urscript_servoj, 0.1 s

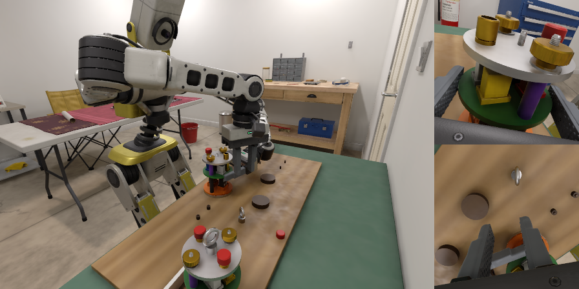R joints 105 27 -110 92 -76 78 93, 466 -102 149, -1 0 -100, -52 -85 0, 31. L joints 58 32 -91 86 -19 54 -110, 346 -47 85, -38 -92 -9, -93 38 1, 94. Torso joints 376. Base. Camera 704 -578 424, -52 77 -36, 83 55 -2
servoj([1.8399, 0.4705, -1.9120, 1.6104, -1.3262, 1.3544, 1.6198]) # right
rq_move(183) # right
servoj([1.0078, 0.5651, -1.5969, 1.5035, -0.3269, 0.9416, -1.9283]) # left
rq_move(36) # left
set_torso([0.376])
set_base([0.000, 0.000, 0.0000])

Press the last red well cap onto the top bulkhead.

servoj([1.7672, 0.4177, -1.9150, 1.3762, -1.3404, 1.3527, 1.4419]) # right
servoj([1.0067, 0.5650, -1.5954, 1.5032, -0.3269, 0.9430, -1.9325]) # left
rq_move(59) # left
set_base([0.000, 0.000, 0.0001])
